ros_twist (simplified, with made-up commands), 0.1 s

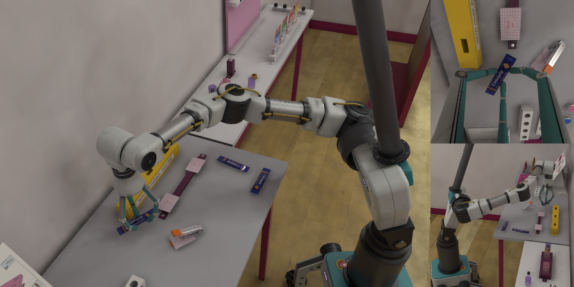R 785 26 57, -1 0 -100, -54 84 0, 34, tips 0 -20 200, 20 14 201, -22 16 202. Base. Camera 550 690 947, 1 -74 -68, -100 3 -4

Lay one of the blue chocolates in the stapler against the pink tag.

twist: {linear: {x: -0.065, y: 0.190, z: -0.038}, angular: {x: 0.08, y: -0.01, z: -0.14}}
gripper: {position: 0.020}
thumb: {thumb_x: 0.000, thumb_y: 0.000, thumb_z: 0.000}
index: {index_x: 0.000, index_y: 0.000, index_z: 0.000}
middle: {middle_x: 0.000, middle_y: 0.000, middle_z: 0.000}
cmd_vel: {linear: {x: 0.000, y: 0.000}, angular: {z: 0.00}}
